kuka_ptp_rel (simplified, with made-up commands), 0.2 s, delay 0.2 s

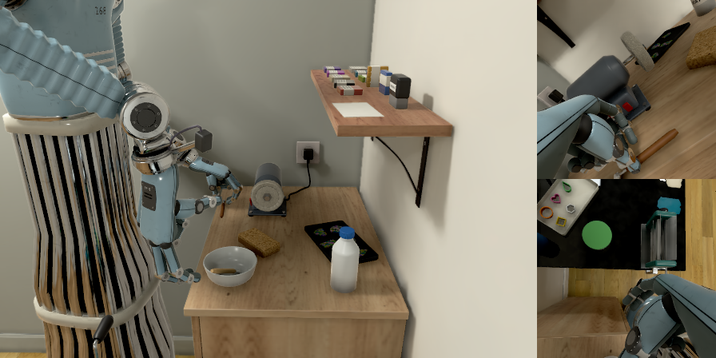R joints 51 79 -84 106 -97 45 -24, 419 -272 258, 41 77 -50, -23 -44 -87, 108, tips 16 23 127, 26 156 127, 7 155 128, -9 63 71, -21 61 63. L joints -26 36 -25 87 -46 -22 91, 253 345 37, -4 1 -100, -97 -23 3, 22, tips 16 -70 129, 26 -108 128, 7 -109 128, -9 -63 71, -21 -61 62. Torso joints 711. Camera 655 -858 616, -19 91 -38, 98 20 -1

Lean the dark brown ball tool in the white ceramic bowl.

L: PTP_REL {A1 0.64, A2 -2.00, A3 1.36, A4 -2.86, A5 -2.72, A6 1.98, A7 0.98}
L: GRIP(22.2)
